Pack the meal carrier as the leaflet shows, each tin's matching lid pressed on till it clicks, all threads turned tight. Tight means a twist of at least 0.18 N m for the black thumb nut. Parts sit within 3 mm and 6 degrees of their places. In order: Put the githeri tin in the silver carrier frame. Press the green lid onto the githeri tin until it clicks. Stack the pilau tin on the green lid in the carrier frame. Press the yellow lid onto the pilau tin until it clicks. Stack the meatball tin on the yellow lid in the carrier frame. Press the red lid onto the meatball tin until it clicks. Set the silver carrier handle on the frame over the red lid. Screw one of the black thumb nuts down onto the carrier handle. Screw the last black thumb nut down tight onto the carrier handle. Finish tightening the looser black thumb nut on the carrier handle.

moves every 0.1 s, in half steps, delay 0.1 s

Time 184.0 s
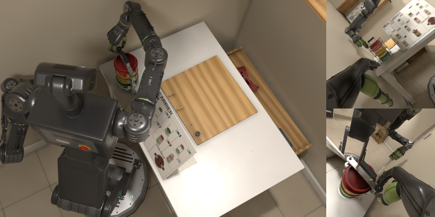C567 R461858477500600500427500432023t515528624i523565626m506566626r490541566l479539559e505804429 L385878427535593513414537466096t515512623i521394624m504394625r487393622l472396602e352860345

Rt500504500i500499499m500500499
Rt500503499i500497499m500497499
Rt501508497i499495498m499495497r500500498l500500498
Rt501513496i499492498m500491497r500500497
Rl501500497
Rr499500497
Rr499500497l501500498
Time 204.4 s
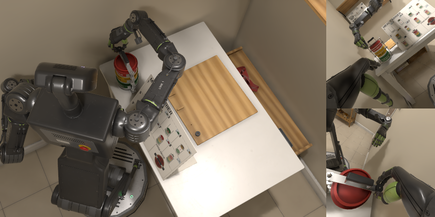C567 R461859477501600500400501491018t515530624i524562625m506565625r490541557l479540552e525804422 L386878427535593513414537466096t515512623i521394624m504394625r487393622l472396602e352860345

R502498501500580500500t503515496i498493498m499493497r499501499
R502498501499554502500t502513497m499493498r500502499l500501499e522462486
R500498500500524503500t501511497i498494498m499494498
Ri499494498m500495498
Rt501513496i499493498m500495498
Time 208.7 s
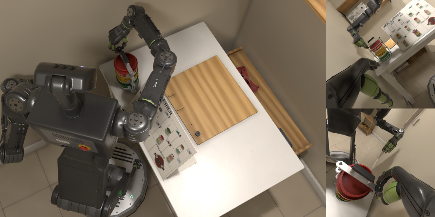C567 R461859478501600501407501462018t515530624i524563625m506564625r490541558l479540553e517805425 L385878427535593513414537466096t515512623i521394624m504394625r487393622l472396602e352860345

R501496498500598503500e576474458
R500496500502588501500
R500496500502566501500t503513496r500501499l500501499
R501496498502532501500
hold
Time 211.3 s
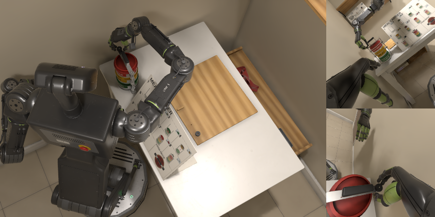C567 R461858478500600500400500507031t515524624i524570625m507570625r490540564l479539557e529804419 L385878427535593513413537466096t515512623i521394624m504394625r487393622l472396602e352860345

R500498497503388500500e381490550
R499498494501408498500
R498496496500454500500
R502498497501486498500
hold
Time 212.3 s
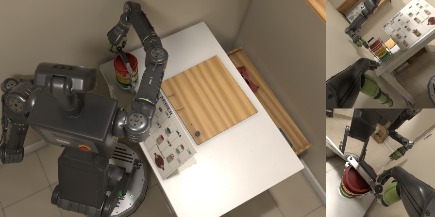C567 R461858477500600501427500432031t515524624i524570625m507570625r490541566l478539559e505804429 L385878427535593513414537466096t515512623i521394624m504394625r487393622l472396602e352860345

hold
hold
hold
Rt500504500i499496500m500495500
hold
Ri500496500m500495500
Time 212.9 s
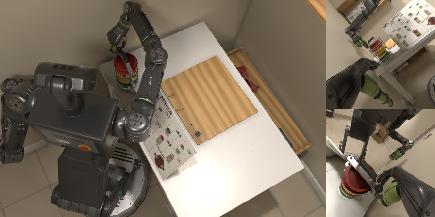C567 R461859477500600501427500432030t515525624i524569625m507569625r490541566l478539559e505804429 L385878427535593513414537467096t515512623i521394624m504394625r487393622l472396602e352860345

Rt500503500i500496500m500495500
Rt500499500i500496500
Ri500496500m500499500
Rt500505499i500499500m500498499
Rt501511498i499498499m499495498r500500497l501500498
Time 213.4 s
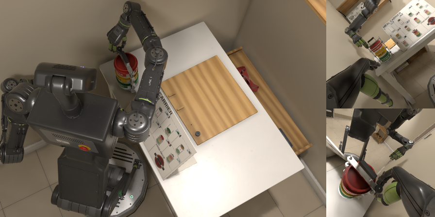C567 R461858477500600501427500432022t515526624i524562625m507564626r490541566l478539559e505804429 L385878427535593513414537466096t515512623i521394624m504394625r487393622l472396602e352860345

Rt501515496i499496498m499493497
Rt501513497i499495498r500500497l501500497
Rt500509498i500496499r500500497
Rt500508498r500500497l501500498
Rm500494498r500500497l500500498
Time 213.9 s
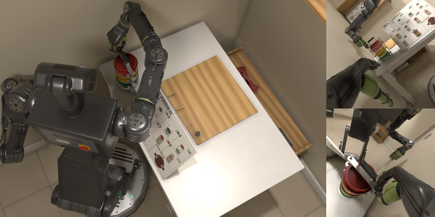C567 R461859477500600501427500432019t515529624i524562625m506563625r490540562l479539556e505804429 L385878428535593513414537467096t515512623i521394624m504394625r487393622l472396602e352860345

Rt500509498r500500497l500500498
R502498497500520500500
R502498497500564500500r500501497l500501498
R504498498500598500500e611508461
R504496498499610502500
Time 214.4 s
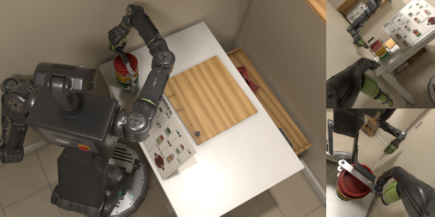C567 R461859477501600501410501457019t514529624i524562625m506563625r490541558l479540553e512805427 L385878428535593513414537466096t515512623i521394624m504394625r487393622l472396602e352860345

R503498500499606502500t501511497i499496498m500493497r499501499l500501499e592486453
R503498500500596503500t502512497i499494498m500491497l500501499e571464462
R503498500502586501500
R503498500502560501500r500501499
hold
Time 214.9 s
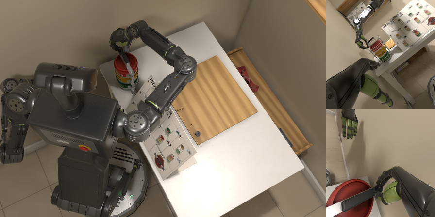C567 R461859477500600500409500541018t514530624i524562625m506564626r490542557l478541551e534799416 L385878427535593513414537466096t515512623i521394624m504394625r487393622l472396602e352860345

R504498498500506500500r500501499
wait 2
Rt502511497m500492497
Rt501505499i499498500m500496499
Rt500499500i500501500m500501500
Rt500497500i500503500m500503500
R501498498t500495500i500504500m500504500
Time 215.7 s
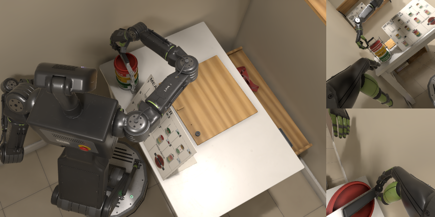C567 R461859477500600500412500547021t515529624i524564625m506565626r490543556l478542551e536798416 L385878427535593513414537467096t515512623i521394624m504394625r487393622l472396602e352860345

R501498498t500495500i500505500m500505499r500499502l500499502
Ri500505500r500498506l500499503
Ri500503500m500502499r500500505l501497504
Rr500499503l501499505
R500498497500474500500r500500502
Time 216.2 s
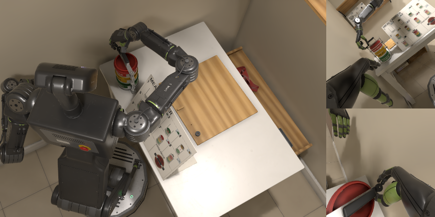C567 R461859478500600500412500547031t514524624i524570625m506571625r490541561l478539555e536798416 L385878428535593513413537467096t515512623i521394624m504394625r487393622l472396602e352860345

R500496497500440500500r500500502l500500503e474554513
R501498498500418500500r500500503
R502500497500404500500l500500502
R500498497502394501500r500500502
R498498496502390501500r500500502
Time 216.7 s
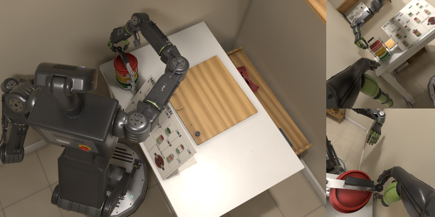C567 R461859477500600500401500483032t514524624i524570625m506570625r490541564l478539559e526807421 L386878428535593513413537466096t515512623i521394624m504394625r487393622l472396602e352860345

R498498496501400498500e384478543
R500496497501438498500r500499501
hold
hold
hold
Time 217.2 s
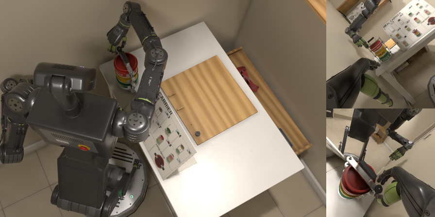C567 R461859477500600500427500432032t514524624i524570625m506570625r490540566l478539560e505805429 L385878427535593513414537467096t515512623i521394624m504394625r487393622l472396602e352860345

R501498498
Rt501501500m500499500
Rt501504500i500496500m500490500
R501498498
Rt500504500i500496500m500495500
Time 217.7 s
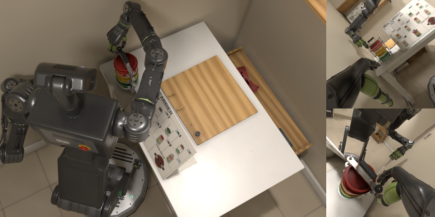C567 R461859477500600500426500432026t515526624i524568625m506566625r490540566l478539560e505804429 L385878428535593513414537466096t515512623i521394624m504394625r487393622l472396602e352860345

Rt500499500i500496500
Ri500496500
R501498498i500496500
Rt500505499i499500499m500497499
Rt501511498i499498499m500495498r500500497l501500498
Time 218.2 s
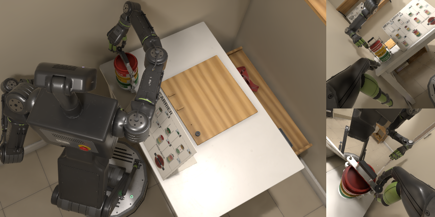C567 R461859477500600500426500432023t515525624i524563625m506564625r490540566l478539560e505804429 L385878427535593513414537466096t515512623i521394624m504394625r487393622l472396602e352860345

Rt501515496i499496498m499493497
Rt501513497i499495499r500500497l501500497
Ri499495499m499492497r500500497l501500497
Rr500500497
Rr500500497l500500498
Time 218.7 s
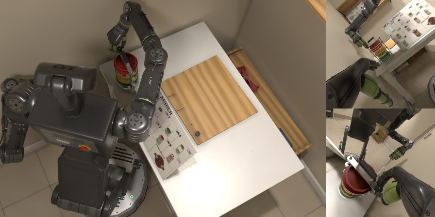C567 R461859477500600500426500432019t515529624i523562625m506563625r490540562l479539556e505804429 L385878428535593513414537467096t515512623i521394624m504394625r487393622l472396602e352860345

Rr500500497l500500498
R501498498500528500500
R501498498500572500500r500501497l500501498
R504498498500602500500e617510456
R504498498500610500500
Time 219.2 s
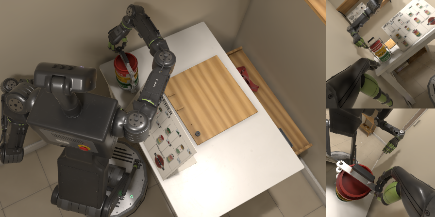C567 R461859478501600500408501461019t515529624i523562625m506562625r490540558l479540553e513806427 L385878428535593513414537466096t515512623i521394624m504394625r487393622l472396602e352860345

R504498498500604503500t500512497r500501499l500501498
R503498500500594503500e569466461
R503498500500582500500
R503498500500552500500r499501499
hold
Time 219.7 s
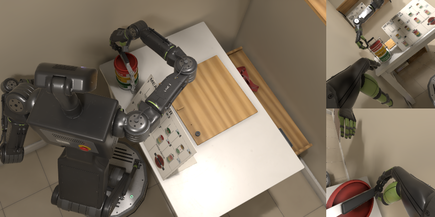C567 R461859478500600500410500543019t514529624i523562625m506563625r490541557l478541551e534800416 L385878427535593513414537466096t515512623i521394624m504394625r487393622l472396602e352860345

Rt501509498i500496499m500493498r499501499
Rt501507498i500497499m500494498r500501499
Rt501506498i500498499m500495498r500501500
Rt500502499i499499499m500498499
R501498498t500499500i499501500m500501500r500499500
Rt500497500i499503500m500503500
Rt500496500i500505500m500504500
hold
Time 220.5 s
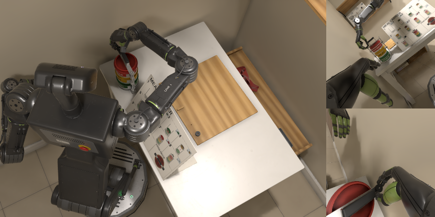C567 R461859478500600500412500547023t514527624i523565625m506566625r490542556l478541551e535799416 L385878427535593513414537467096t515512623i521394624m504394625r487393622l472396602e352860345

Rm500503500r500499502l500499501
Ri500502501m500502500r500499506l501497503
R500498497500496500500t501499501r500499505l501498505
R501498496500470500500
R501498496500436500500r500500502
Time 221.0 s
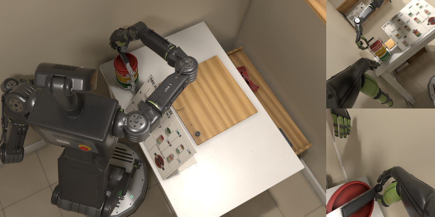C567 R461859478501600500410500543031t514524624i523569626m506569625r490540561l479539554e535799416 L385878427535593513414537467096t515512623i521394624m504394625r487393622l472396602e352860345

R501498498502414501500r500500502l500501503
R500498497502400501500r500500502
R500498497502394501500r500500502l500500503
R500498497501390498500r500500502
R498498496501404498500r500500502e383486540
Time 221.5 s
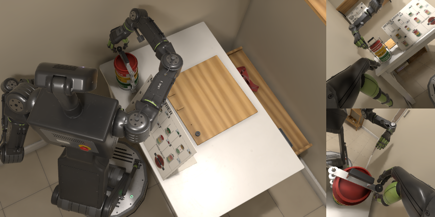C567 R461859478499600500408500460031t515523625i523569626m506569625r490540564l478539558e520806424 L385878428535593513413537466096t515512623i521394624m504394625r487393622l472396602e352860345

R498496496500448500500r500500502
R502496497501484498500
R507498497
hold
hold
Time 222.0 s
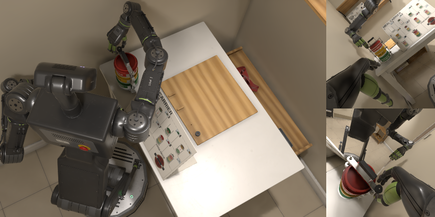C567 R461859477500600500427500432031t515523625i523569626m506569625r490540566l478539559e505805429 L385878427535593513413537467096t515512623i521394624m504394625r487393622l472396602e352860345

Rt500505500i500496500m501496500
Rt500506500i500494500m501495500
R501498498t500506500i500494500m500495500
Rt500501500i500494500m500494500
Rt500505498i500499499m500499499
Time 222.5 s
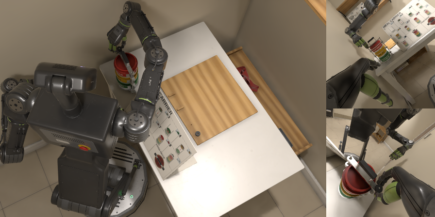C567 R461859478500600500427500432022t515527625i523564626m506565626r490540566l478539559e505805429 L385878428535593513414537466096t515512623i521394624m504394625r487393622l472396602e352860345

Rt501510497i500497498m500497498r500500498l500500499
Rt501516495i499495497m499496497r500500497l501500497
Rt501515496m499495498
Ri499495499m500494498r500500497
Rr500500497l501501498
Rl501500498
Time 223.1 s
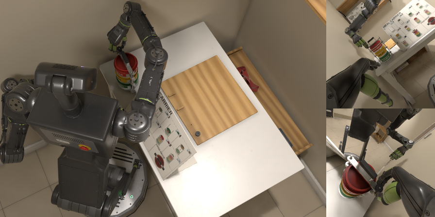C567 R461859478500600500427500432019t515529624i523563624m506564625r490540563l479539556e505805429 L385878428535593513413537467096t515512623i521394624m504394625r487393622l472396602e352860345

Rr500500497l500500498
R500496497500502500500l500500498
R501498498500536500500
R501498498500580500500r500501497l500501498e598506469
R502496497500604500500
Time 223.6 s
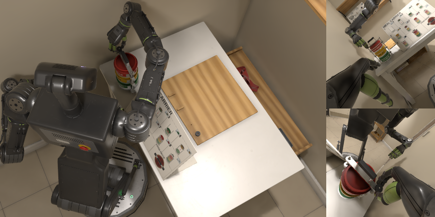C567 R461859478501600500420501440019t516529624i523563625m507563625r490540559l479540553e508805428 L385878428535593513414537466096t515512623i521394624m504394625r487393622l472396602e352860345

R502496497499610502500
R501498498500604503500e587484454
R503498500502592501500r499501499l500501499e564460465
R503498500500576500500
R501498498499544502500
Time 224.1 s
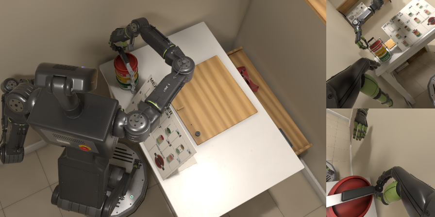C567 R461859478501600500404501528019t515530624i523563625m507564625r490541557l479541552e533801417 L385878427535593513414537466096t515512623i521394624m504394625r487393622l472396602e352861345

R502498501500516503500t501512497i499494498r500502499
hold
hold
R501498498501500498500t501509498i499496499m499495498
Rt500503500i500499500m500499500r500499500
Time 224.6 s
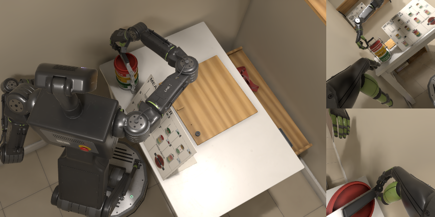C567 R461859478499600500412499547019t515530624i524563625m507564625r490543556l478542551e536799415 L385878427535593513413537467096t515512623i521394624m504394625r487393622l472396602e352861345

Rt500499500i500501500m500501500
Rt500497500i500503500m500504500
R501498498t500496500i500505500m500505500
hold
Rr500500501l500499501
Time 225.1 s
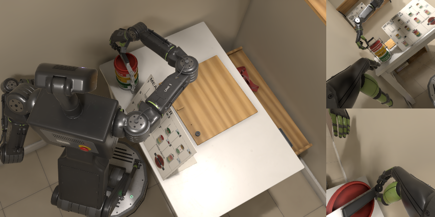C567 R461859478500600501412500547027t515526624i524567625m506569625r490542556l478542551e535799416 L385878427535593513413537467096t515512623i521394624m504394625r487393622l472396602e352861345

Rr500499502l501497503
R500498497500492500500t500499500i500501500r500498506l500498505
R501498498500462500500i500501500r500499504
R502498497500432500500l500500503
R502498497500412500500r500500502
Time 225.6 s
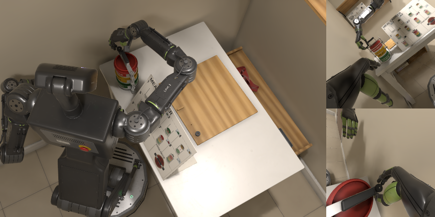C567 R461859478500600500404500530030t515524625i524569625m507570625r490541561l478539556e534801416 L385878427535593513414537467096t515512623i521394624m504394625r487393622l472396602e352861345

R500498497500398500500l501500502
R498498499502392501500r500500502e395506551
R498498496502388501500r500500502l501500502
R498496496501412498500r500500502l500500502
R500498497501456498500r500500502
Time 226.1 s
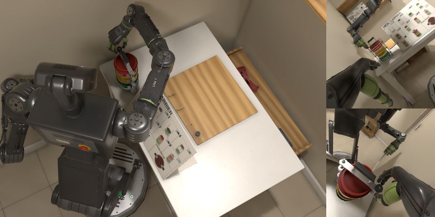C567 R461859477499600500420499440031t515524625i524569625m507570625r490541564l479539558e512805427 L385878428535593513414537466096t515512623i521394624m504394625r487393622l472396602e352860345

R504496498r500500502
hold
hold
hold
Rt500506500i500495500m500495500
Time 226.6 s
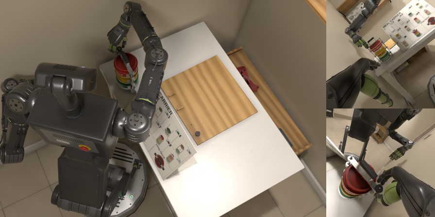C567 R461859477500600500427500432031t515524624i524569625m507570625r490541566l478539559e505805429 L386878427535593513414537466096t515512623i521394624m504394625r487393622l472396602e352860345

R500498497
Ri500495500m500495500
Rt501500500i500495500m500494500
Rt501504499i500499500m500499499
Rt501509497i499498499m500498498r500500498l501500498
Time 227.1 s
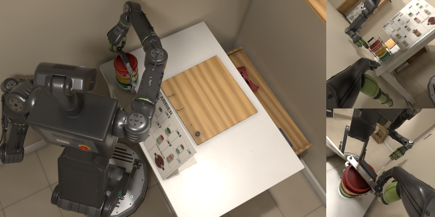C567 R461859477500600500427500432021t515527625i524563625m507564626r490541566l478539559e505805429 L385878428535593513414537467096t515512623i521394624m504394625r487393622l472396602e352860345

Rt501512497i499498499m499497498r500500497
Rl501500497
Rt501511497i500496499m500496499r500500497
Rt501512497m500495499r500500497l501500497
R500498497500508500500t502514496i499495498m500495498
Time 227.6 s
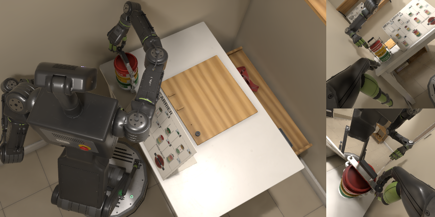C567 R461859478500600500427500432019t514529624i523563625m506564625r490540562l479539556e505805429 L385878428535593513414537467096t515512623i521394624m504394625r487393622l472396602e352860345

R500498497500546500500r500500497l500500498e556502486
R502498497500586500500l500500498
R502496497500608500500t501514496r500501497l500500498
R502496497499610502500t500511497i500496499l500501498e600494453
R500496497500598503500t501512497i500495499r499501498e579474458
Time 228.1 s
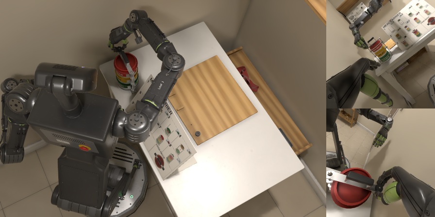C567 R461859478501600500401501488018t514530624i523563625m506564625r491541558l479539553e522806423 L385878427535593513414537466096t515512623i521394624m504394625r487393622l472396602e352860345

R501498498502586501500r499501498e558456467
R501498498500572500500t502513497m500493498l500501499
R501498498499540502500i499494499r500501499
R500498500t502512497r500502499l500501499
Rt502508498i499496499m500495498
